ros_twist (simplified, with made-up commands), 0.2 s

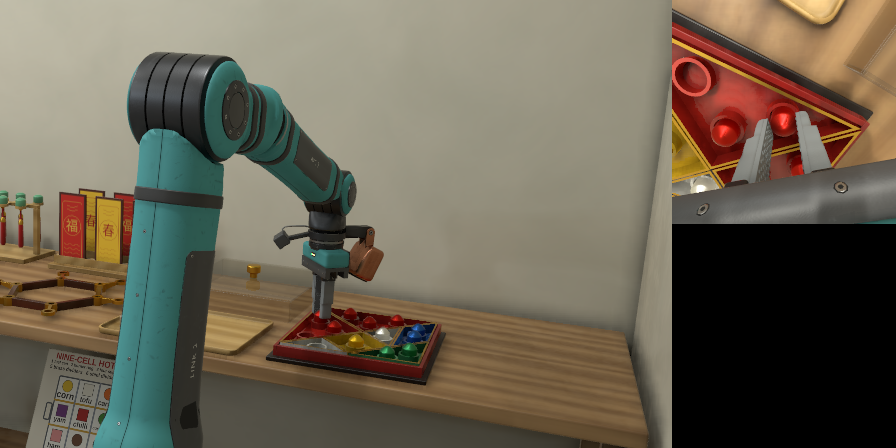R 652 151 46, 0 0 -100, 53 85 0, 24. Camera -536 -620 468, 83 53 -18, 54 -84 7

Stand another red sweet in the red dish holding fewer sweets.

twist: {linear: {x: 0.001, y: 0.000, z: -0.008}, angular: {x: 0.00, y: 0.00, z: 0.00}}
gripper: {position: 0.022}
